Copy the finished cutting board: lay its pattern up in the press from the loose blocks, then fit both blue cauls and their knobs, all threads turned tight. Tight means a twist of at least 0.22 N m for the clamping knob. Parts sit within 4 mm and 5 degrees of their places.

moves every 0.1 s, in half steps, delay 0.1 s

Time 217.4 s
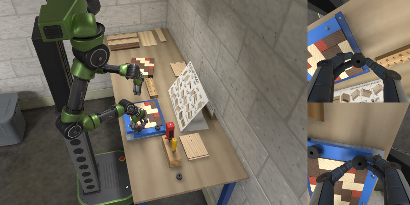C544 R478813519501600500412501452024t500480644i512522646m488521646e400733455 L474800592501600500529500596026t500522645i512479646m488479646e386742600

R501514506
R497514503
R499514502
R498514499500504500500
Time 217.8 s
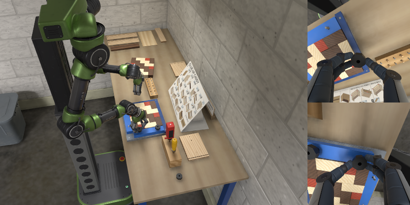C544 R478815520500600500413500451024t500480644i512522646m488521646e401734456 L474800592501600500529500596026t500522645i512479646m488479646e386742600

R498510499500528500500
R498504499500556500500
R498502499500578500500
R498502499500596500500 Li500513496m500513495
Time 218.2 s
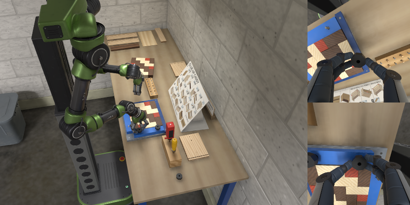C544 R478817520499600500405499470024t500479644i512522646m488520646e404735455 L474800592501600500529500596026t500522645i512479646m488479646e386742600

R498502499498612499500
R498502499498622499500
R498502499498618499500t500517493i500485495m500486495
R498500499498582499500t500506499i500495499m500495499
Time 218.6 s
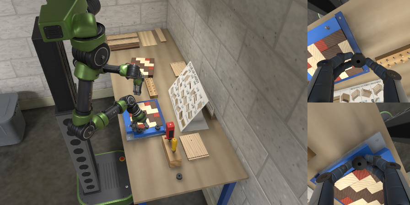C544 R478817519499600501407499536024t500479644i512522646m488520646e413738456 L474800592500600500529500596026t500522645i512479646m488480646e386742600

R498500499497534500500t500499500i500501500m500501500
R497498500498472506500t500498500i500502500m500502500
R497496500500426513500t500497500i500503500m500503500
R496494499502396517500t500497500i500504500m500504500
